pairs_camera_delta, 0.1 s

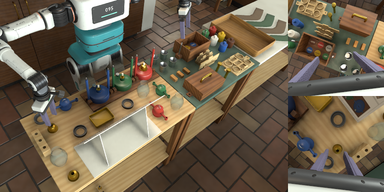R -455 109 1141, -9 64 76, -19 74 -65, 56. L 264 -413 1478, 15 71 69, -35 69 -63, 128. Base. Camera 1059, 10 -64 -76

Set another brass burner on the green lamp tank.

R: position x=-9 y=+17 z=+12 rotation rx=-0.3 ry=-0.2 rz=+0.1 | L: position x=+0 y=+0 z=+0 | base forward=+0 left=+0 turn_left=+0.0
